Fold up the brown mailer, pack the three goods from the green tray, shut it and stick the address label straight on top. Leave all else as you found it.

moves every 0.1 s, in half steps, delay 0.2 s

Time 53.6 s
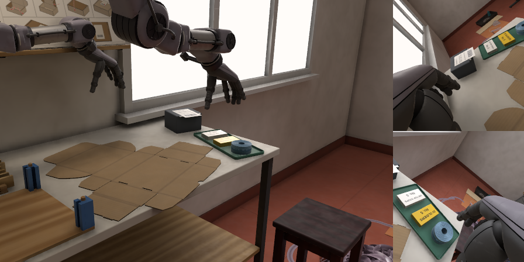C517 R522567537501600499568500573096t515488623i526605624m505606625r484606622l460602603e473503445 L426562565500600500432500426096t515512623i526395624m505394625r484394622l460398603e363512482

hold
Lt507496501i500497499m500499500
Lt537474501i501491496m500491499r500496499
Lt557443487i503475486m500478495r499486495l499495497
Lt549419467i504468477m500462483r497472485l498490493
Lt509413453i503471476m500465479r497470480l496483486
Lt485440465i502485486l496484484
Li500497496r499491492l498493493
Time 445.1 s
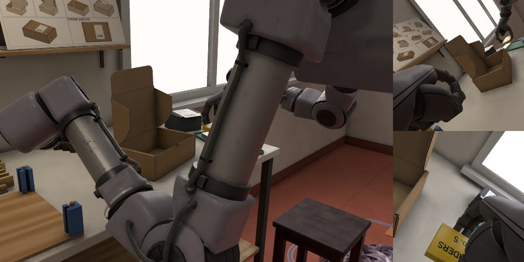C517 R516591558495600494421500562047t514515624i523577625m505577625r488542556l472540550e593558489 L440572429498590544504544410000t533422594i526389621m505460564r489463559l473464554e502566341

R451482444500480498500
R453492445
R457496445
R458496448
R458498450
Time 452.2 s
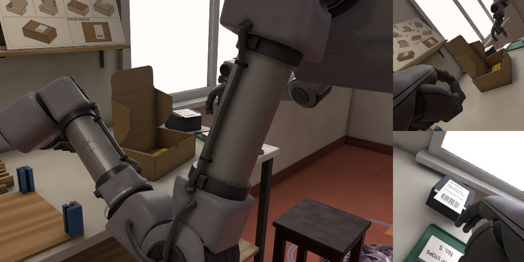C517 R523593592491599495449500586073t514503625i524590625m505591625r489540566l473537559e580546504 L441572429498590544504544410000t533422594i526389621m505460564r489463559l473464554e502566341

R489558514
R494546507
R500536502
R500530500
R500526500
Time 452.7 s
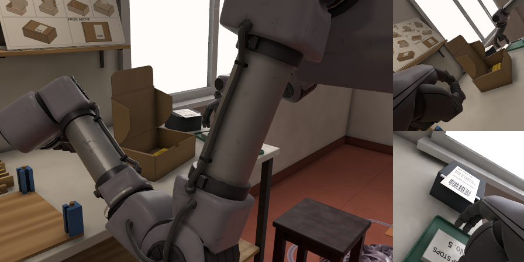C517 R521607595491599495449500586073t514503625i524590625m505591625r489540566l473537559e571542505 L440572429498590544504544410000t533422594i527389621m505460564r489463559l473464554e502566341

R500516500
hold
hold
Rt501501500i500498500m500498500
Rt501504500i499494500m500495500
Rt500508500i499491500m500492500
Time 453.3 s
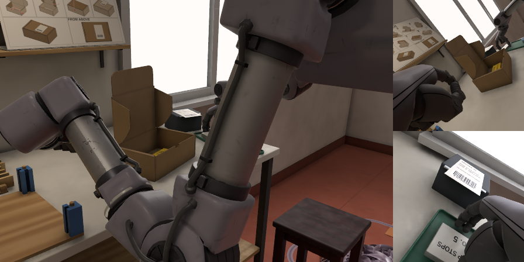C517 R521611595491599495449500586071t515503625i524589625m505590625r489540566l473537559e569541505 L440572429498590544504544410000t533422594i527389621m505460564r489463558l473464554e502566341

Rt500510500i499490500m500490500
Rt500511500i500495500m500489500
Rt500508500i500495500m500495500
Rt500498500i500496500m500496500
Rt500504499i500497500m500497499r500500499
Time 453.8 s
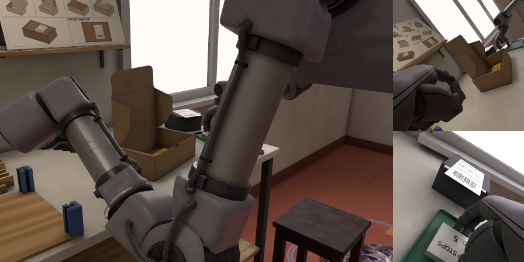C517 R521611595491599495449500586049t515514625i523579625m505578625r489540566l473537559e569541505 L440572429498590544504544410000t533422594i527389621m505460564r489463559l473464554e502566341

Rt501512498i500495499m500495498r500500497l500500498
Rt501519497i500494499m500494498
Rt501516498r500500497l500500497
Rt501517497i499491499m500490498r500500497
Rl500500498
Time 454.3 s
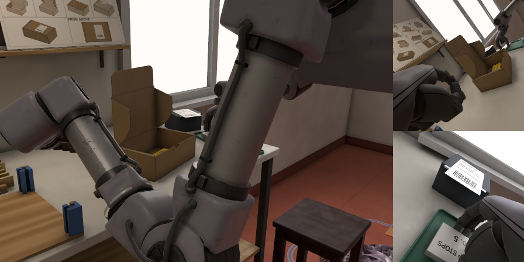C517 R521611595491599495449500586047t515515624i523577625m505577625r489540563l473537557e569541505 L440572429498590544504544410000t533422594i527389621m505460564r489463558l473464554e502566341

Rr500500497l500500498
R500496500l500500498
R500478502r500501497l500501498
R500458500
R500448500
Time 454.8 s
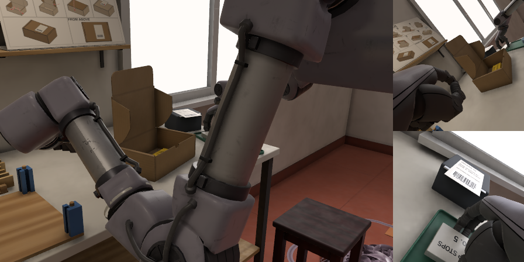C517 R521609595491599495449500586046t515515624i523577625m505577625r488541559l473538554e570542505 L440572429498590544504544410000t533422594i527389621m505460564r489463559l473464554e502566341

R500454500t502518498r500501498l500501498
R500472500
R500490500
hold
Rr500501500l500501499
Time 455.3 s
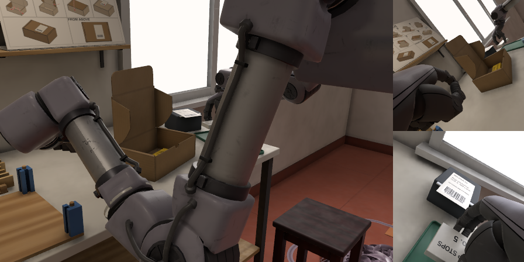C517 R521600595491599495449500586046t515515624i523577625m505577625r488542556l472539551e575544505 L440572429498590544504544410000t533422594i527389621m505460564r489463559l473464554e502566341

R497498495
R491490467500488500500
R482482435500476500500
R481478420500474498500
R479478420500472498500
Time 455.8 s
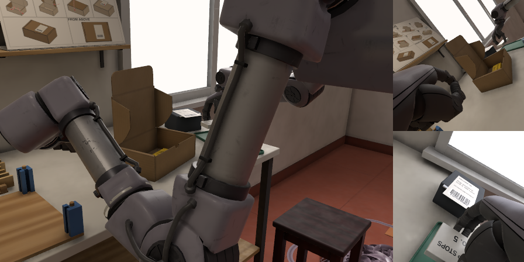C517 R519597588492600495441500581046t515515625i523577625m505577625r488543556l472540550e579548501 L440572429498590544504544410000t533422594i527389621m505460564r489463559l473464554e502566341

R476478421500472500500
R476476421500472500500
R479478420500472498500
R479478418500470498500
R477478419498470500500
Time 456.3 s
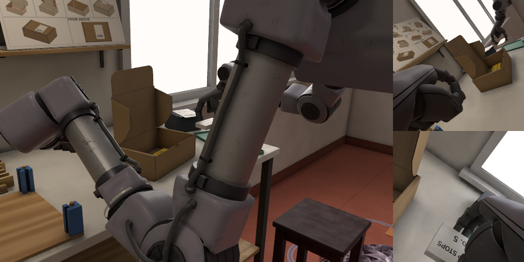C517 R513591565495600495423499563046t515515625i523577625m505577625r488543556l472540550e587556493 L440572429498590544504544410000t533422594i527389621m505460564r489463559l473464554e502566341

R476478423498474500500
R468484432498484500500
R460494440
R455498445
R455496445
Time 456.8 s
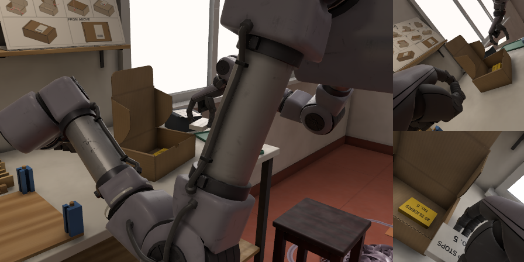C517 R505587546497600494412500548046t515515625i523577625m505577625r488543556l472540550e584561483 L441572429498590544504544410000t533422594i527389621m505460564r489463559l473464554e502566341

R457496445
R457498452
R451502471
R444502494
R443500506t500518497
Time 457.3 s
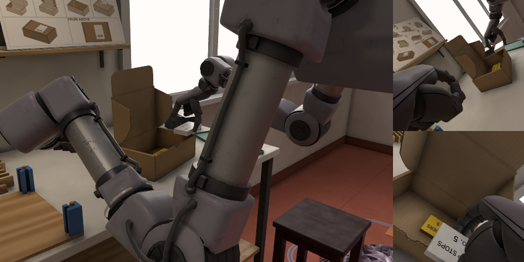C517 R493586533497600493412500548046t515515625i523577625m505577625r488543556l472540550e570563471 L441572429498590544504544410000t533422594i526389621m505460564r489463559l473464554e502566341

R441506508
R443522510
R448538515
R467548511
R487554505502500500500
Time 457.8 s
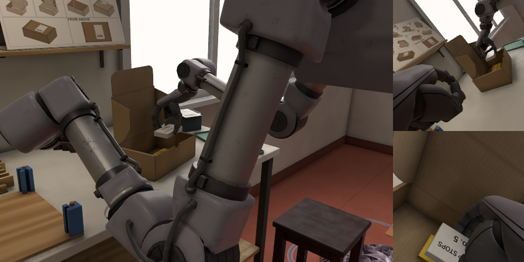C517 R477591535497600493412501548046t514515624i523577625m505577625r488543556l472540550e556558472 L440572429498590544504544410000t533422594i526389621m505460564r489463558l473464554e502566341

R498556502
R500554502
R500544502t503518497m500491498
R500530500
hold
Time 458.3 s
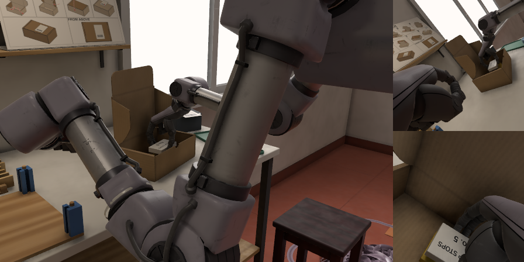C517 R475605536497600494412500548046t514515624i523577625m505577625r488543556l472540550e555557472 L440572429498590544504544410000t533422594i527389621m505460564r489463559l473464554e502566341

R500504500t501513498i500493499m500493499
Rt500504500i500498500m500498500
Rt499500500i500501500m500501500
Rt499500500
Rt500500499i500501500m500501500
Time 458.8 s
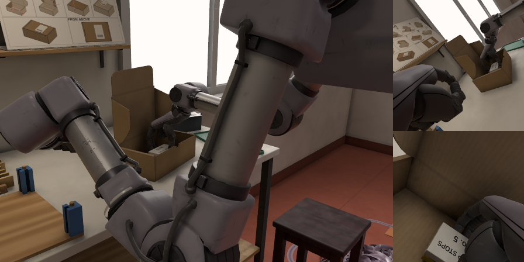C517 R475607536497600494412500548049t515514625i523578625m505577626r488543556l472540550e555557472 L440572429498590544504544410000t533422594i527389621m505460564r489463559l473464554e502566341

Rt500499500i500501500m500501500
Rt500497500i500503500m500503500
Rt500494500i501506500m500506500r500499503l500499503
Rt501494500i501507500m500507500r500499505l500499504
Rr500499505l500499505
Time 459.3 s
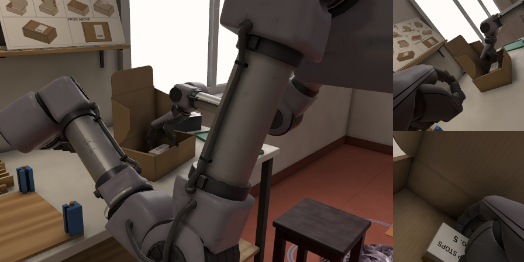C517 R475607536497600494412500548059t514509624i524583625m505583625r488542557l472539552e555557471 L440572429498590544504544410000t533422594i527389621m505460564r489463559l473464554e502566341

Rt500499500r500499505l500499505
Rr500499505l500499504
Rr500499504l500499503
hold
R500496500r500499501
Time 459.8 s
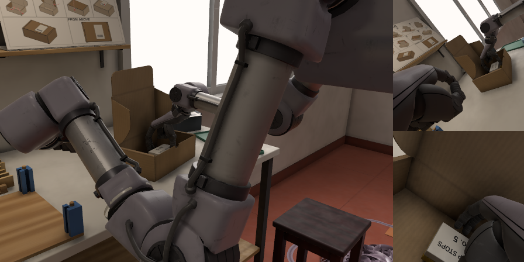C517 R475607536497600494412500548064t515507624i524586625m505586625r489541565l473538558e555557471 L440572429498590544504544410000t533422594i527389621m505460564r489463559l473464554e502566341

R502470498l500500501
R505442497
R513428495
R522428495
R517454496
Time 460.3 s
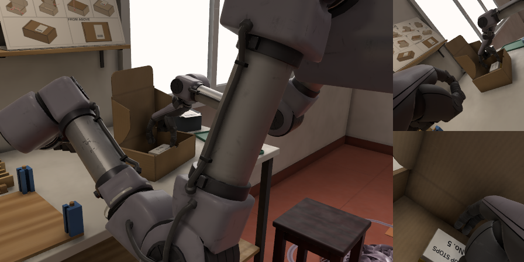C517 R476596535497600494412500548064t515507624i524586625m505586625r489540566l473538560e556558471 L440572429498590544504544410000t533422594i527389621m505460564r489463559l473464554e502566341

hold
R502500500
hold
R506498499
R530492494
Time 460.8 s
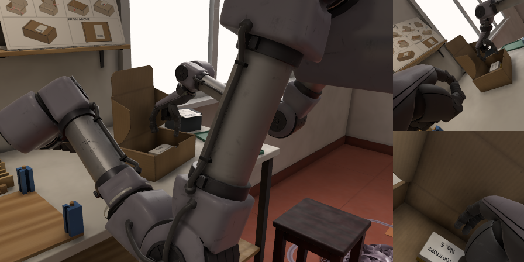C517 R479590535497600494412500548064t515507624i524586625m505586625r489540566l473538560e557558471 L440572429498590544504544410000t533422594i527389621m505460564r489463558l473464554e502566341

R557484490
R574482490
R573482495
R560490517
R548498541
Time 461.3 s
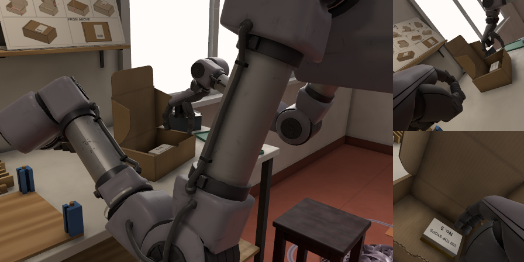C517 R493587533497600494412500548064t515507624i524586625m505586625r489540566l473538560e571563471 L441572429498590544504544410000t533422594i526389621m505460564r489463558l473464554e502566341

R543502555
R543502555
R544502553
R544502551t500499500i500502500m500502500
R560504536t500495500i500505500m500505500
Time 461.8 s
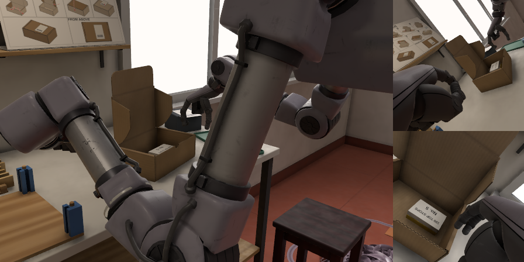C517 R506587547497600494412500548064t515507624i524586625m505586625r489540566l473538560e585560484 L440572429498590544504544410000t533422594i527390621m505460564r489463559l473464554e502566341

R579504521498500502500t500492500i501508500m500508500
R590506511t500490500i501510500m500510500
R592504512498498502500t500490500i501509500m500509500
R588504511
R588504511498500502500
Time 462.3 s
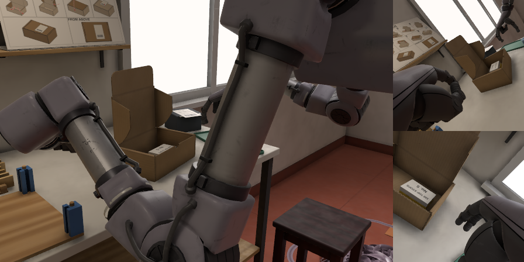C517 R527588553496600493412500548088t515495624i525599625m505598626r489540566l473538560e611552493 L441572429498590544504544410000t533422594i526389621m505460564r489463559l473464554e502566341

R590506511498500502500
R581504512498498502500
R552502507
hold
hold
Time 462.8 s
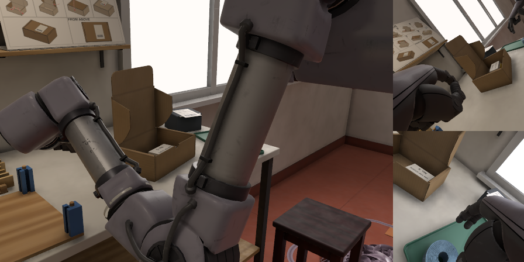C517 R548589556496600491412500547093t515492624i525601625m505600626r489540566l473538560e637530502 L441572430498590544504544410000t533422594i527389621m505460564r489463559l473464554e501565341

hold
R495526505
R486552507
R479564504
R481560504
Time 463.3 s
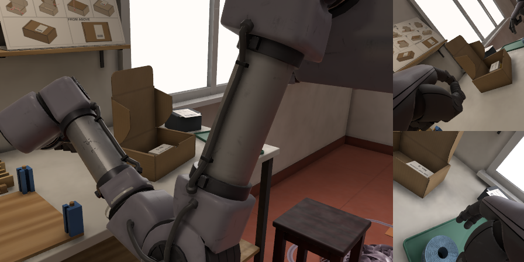C517 R546596557495599491412500547093t515492624i525601625m505600626r489540566l473538560e632538499 L440572429498590544504544410000t533422594i527389621m505460564r489463558l473464554e502566341

R489546504
R496534501
R500530500
R500526500
R500516500
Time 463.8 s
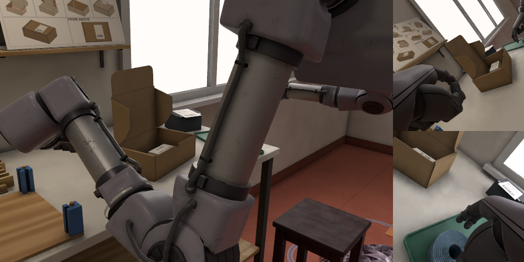C517 R543607557495599491412500547093t515492624i525601625m505600626r489540566l473538560e623548493 L440572429498590544504544410000t533422594i527389621m505460564r489463559l473464554e502566341

hold
hold
Rt500501500i500498500m500499500
Rt500505500i499495500m500495500
Rt500508500i499492500m500492500
Rt500510500i499490500m500490500
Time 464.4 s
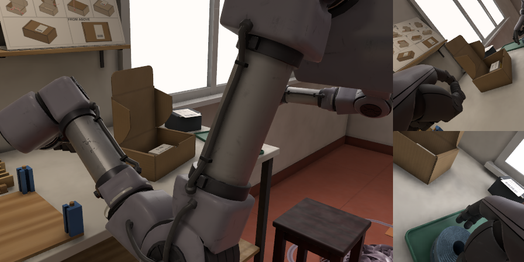C517 R543609557495599491412500547089t515494625i525598626m505599626r489540566l473538560e622549492 L440572429498590544504544410000t533422594i527389621m505460564r489463559l473464554e502566341

Rt500510500i499490500m500490500
Rt500504500i500496500m500495500
Rt500504500i500497500m500496500
Rm500498500
Rt501510500i500495500m500495499r500500498l500500498
Rt501516500i499493500m500492499r500500497
Rt501517500i499493500m500491499r500500497l500500497
Rt501518499i499491500m500490499r500500497
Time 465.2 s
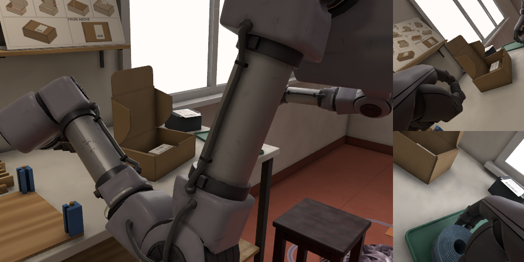C517 R544609557495599491412500547065t515506625i524585626m505587625r489540565l473538559e622549492 L440572429498590544504544410000t533422594i527389621m505460564r489463559l473464554e502566341

Rr500500497l500500498
Rr500500497l500500498
R500496500r500500497l500500498
R500478500
R500460500r500501498l500501498
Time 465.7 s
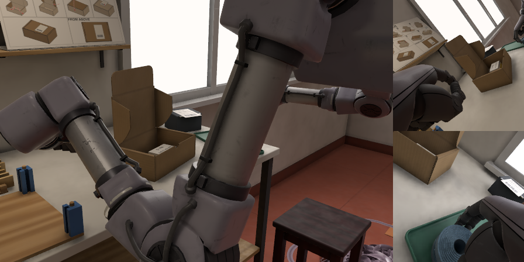C517 R543608557495599491412500547063t515507625i524585626m505587625r489540559l473538555e622549492 L440572429498590544504544410000t533422594i526389621m505460564r489463559l473464554e502566341

R502450502
R500450502
R500470500t500517498r500501499l500501498
hold
hold
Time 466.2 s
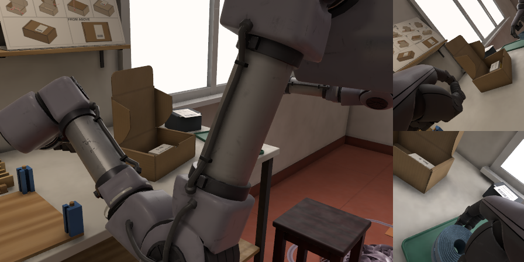C517 R543598557495600491412500547063t515507625i524585626m505587625r488541557l473539553e628543496 L441572429498590544504544410000t533422594i527389621m505460564r489463559l473464554e502566341

Rt501516499i500492499r500501499l500501499
R494496501t501513500i500494500m500492499
R466486495500498500500t501511500i500496500m500494499r500501499
R437476488502496500500t501509500
R421470485502494498500t502510500
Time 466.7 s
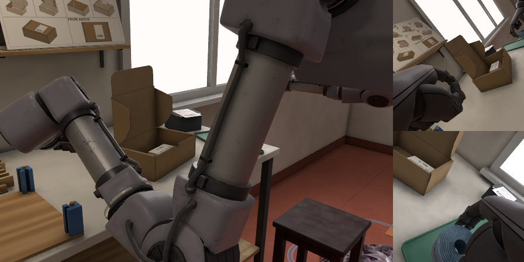C517 R542597557496599491412500547064t514506624i524584626m505587625r488543556l472540551e625545496 L441572429498590544504544410000t533422594i527389621m505460564r489463558l473464554e502566341

R419470484502494498500t501513500i500495500m500493499
R421470487502494498500t501514500i500494500
R419470486502494498500m500492499
R421472485502494498500t501515499
R424474481502494498500t501517499i500493499m500491499
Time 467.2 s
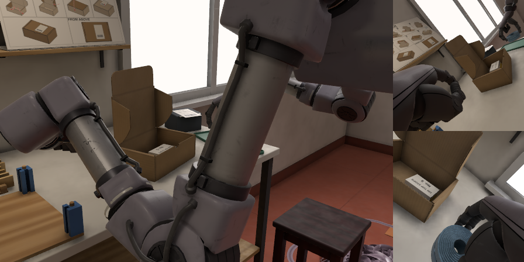C517 R519588553497600493409500541064t515506625i524585626m505586625r488543556l472540551e601555492 L441572429498590544504544410000t533422594i527389621m505460564r489463559l473464554e502566341

R437482470502494500500
R451492454500496500500
R459498446500496500500t501515499m500492499
R457498444500496500500t500513499i500494500
R456498447500496500500t500512500i500495500m500493499
